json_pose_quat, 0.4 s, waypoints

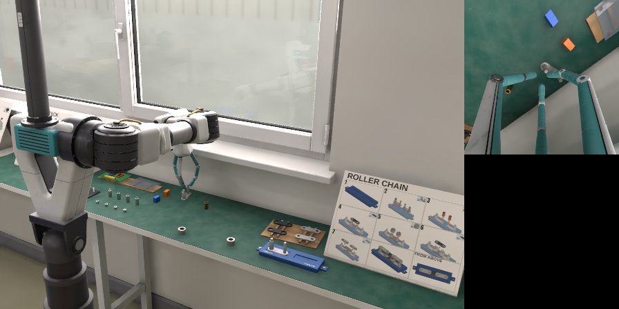R 704 11 75, 10 -1 -100, 97 24 9, 27, tips 0 -20 199, 17 10 200, -17 10 199. Base. Camera -847 -948 893, 84 41 -35, 44 -90 1
{"arm": {"position": [0.704, 0.011, 0.075], "rotation": [0.041, 0.615, 0.787, 0.027], "gripper": 0.027, "thumb": [0.000, -0.020, 0.199], "index": [0.017, 0.010, 0.200], "middle": [-0.017, 0.010, 0.199]}, "base": [0.000, 0.000, 0.000]}

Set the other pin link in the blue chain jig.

{"arm": {"position": [0.710, 0.026, 0.062], "rotation": [0.033, 0.648, 0.761, 0.026], "thumb": [0.000, -0.019, 0.199], "index": [0.017, 0.009, 0.200]}}
